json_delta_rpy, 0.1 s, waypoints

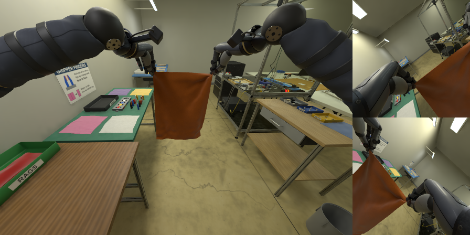R 627 -151 1295, 45 12 -89, 79 42 45, 0, tips 14 45 124, 22 53 126, 4 49 125, -12 47 122, -28 49 109. L 627 93 1295, 48 -14 -87, -86 14 -49, 0, tips 13 -44 125, 22 -49 125, 4 -48 125, -12 -47 122, -28 -49 109. Base. Head 0 32. Camera 139 0 1388, 85 0 -53, 0 -100 0

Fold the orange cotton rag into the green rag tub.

{"right": {"position": {"x": 0.8, "y": -0.3, "z": -0.4}, "rotation": {"roll": 0.3, "pitch": -0.1, "yaw": 0.4}, "thumb": {"thumb_x": 2.6, "thumb_y": 13.9, "thumb_z": -5.8}, "index": {"index_x": -1.4, "index_y": -11.6, "index_z": -4.3}, "middle": {"middle_x": -0.4, "middle_y": -4.0, "middle_z": -1.9}, "ring": {"ring_x": 0.0, "ring_y": 0.9, "ring_z": 0.1}, "little": {"little_x": 0.3, "little_y": 0.0, "little_z": -0.2}}, "left": {"position": {"x": 0.1, "y": 0.0, "z": -0.4}, "rotation": {"roll": -0.2, "pitch": 0.0, "yaw": -0.4}, "thumb": {"thumb_x": 3.2, "thumb_y": -15.7, "thumb_z": -5.8}, "index": {"index_x": -1.7, "index_y": 10.1, "index_z": -3.4}, "middle": {"middle_x": 0.0, "middle_y": 3.4, "middle_z": -1.1}, "ring": {"ring_x": 0.0, "ring_y": -0.4, "ring_z": 0.0}, "little": {"little_x": 0.1, "little_y": 0.0, "little_z": 0.0}}, "base": {"forward": 121.8, "left": 0.0, "turn_left": 0.0}, "head": {"pan": 0.0, "tilt": -0.6}}
